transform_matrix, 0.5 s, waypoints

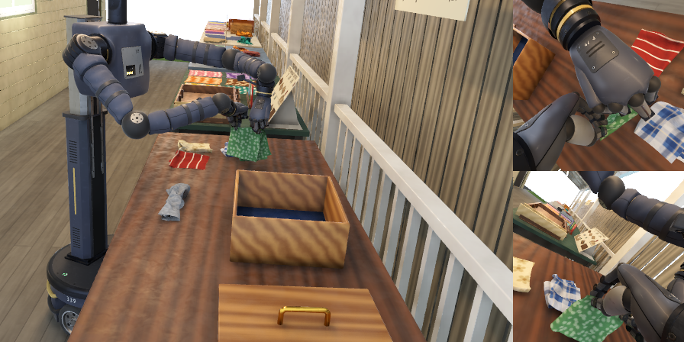R 502 146 157, 0 48 -88, -3 88 48, 0, tips 13 38 125, 23 51 125, 7 53 127, -10 43 56, -22 42 51. L 593 151 155, -4 49 -87, -3 87 49, 0, tips 16 -37 125, 24 -50 125, 6 -52 126, -10 -43 56, -22 -42 51. Base. Camera 1338 -1705 686, -35 88 -33, 92 39 8
right matrix: -1.000 -0.027 -0.001 0.502 -0.024 0.878 0.477 0.146 -0.012 0.477 -0.879 0.157; gripper: 0.000; thumb: 0.013 0.038 0.125; index: 0.023 0.051 0.125; middle: 0.007 0.053 0.127; ring: -0.010 0.043 0.056; little: -0.022 0.042 0.051
left matrix: -0.999 -0.032 -0.043 0.593 -0.049 0.870 0.491 0.151 0.022 0.492 -0.870 0.155; gripper: 0.000; thumb: 0.016 -0.037 0.125; index: 0.024 -0.050 0.125; middle: 0.006 -0.052 0.126; ring: -0.010 -0.043 0.056; little: -0.022 -0.042 0.051
base: 0.000 0.000 0.000

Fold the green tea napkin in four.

right matrix: -1.000 -0.031 0.002 0.501 -0.026 0.873 0.488 0.152 -0.017 0.487 -0.873 0.156; thumb: 0.017 0.059 0.117; index: 0.021 0.043 0.122; middle: 0.006 0.042 0.121; little: -0.021 0.041 0.052
left matrix: -0.999 -0.031 -0.045 0.592 -0.050 0.860 0.508 0.156 0.022 0.510 -0.860 0.155; thumb: 0.017 -0.057 0.118; index: 0.022 -0.042 0.122; middle: 0.005 -0.043 0.121; ring: -0.010 -0.043 0.055
